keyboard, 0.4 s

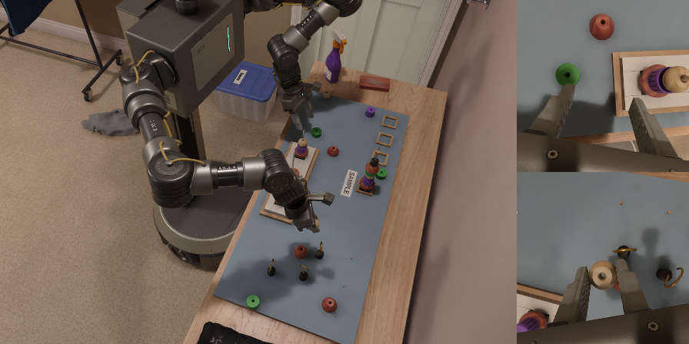R 157 1075 609, 42 91 3, 7 0 -100, 29. L 162 1116 1040, 34 91 -25, -59 0 -80, 61. Camera 1236, 0 81 59, 100 0 0

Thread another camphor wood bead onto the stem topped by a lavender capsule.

R> a40 r27 w56 x7 L> d78 f14 w46 x17
